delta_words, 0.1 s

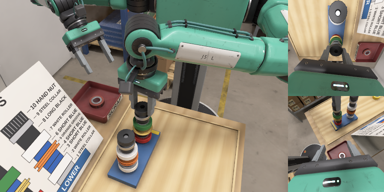R -136 427 589, 48 74 -47, -69 -1 -72, 74. L -4 448 426, 0 100 0, -86 0 51, 40. Camera 613, 0 69 72, 100 0 0

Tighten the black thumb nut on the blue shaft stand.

R right 0 L near 1 cw 25 close 10
